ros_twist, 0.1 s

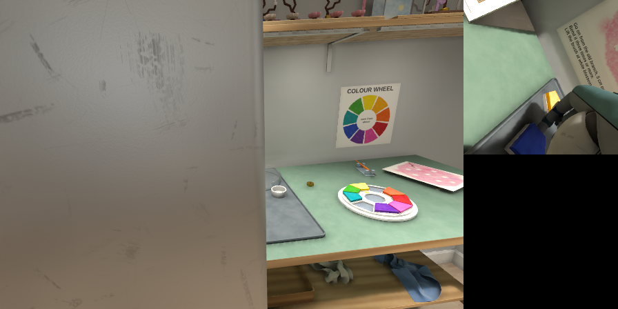R 555 -119 23, 6 -31 -95, 99 16 1, 26, tips 15 18 124, 15 74 125, 7 44 68. Base. Camera -211 -99 406, 95 -8 -31, -10 -99 -6

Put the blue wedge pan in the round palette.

twist: {linear: {x: -0.003, y: -0.009, z: -0.001}, angular: {x: 0.87, y: -0.08, z: -1.22}}
gripper: {position: 0.011}
thumb: {thumb_x: 0.000, thumb_y: 0.000, thumb_z: 0.000}
index: {index_x: 0.000, index_y: 0.000, index_z: 0.000}
middle: {middle_x: 0.000, middle_y: 0.000, middle_z: 0.000}
cmd_vel: {linear: {x: 0.000, y: 0.000}, angular: {z: 0.00}}
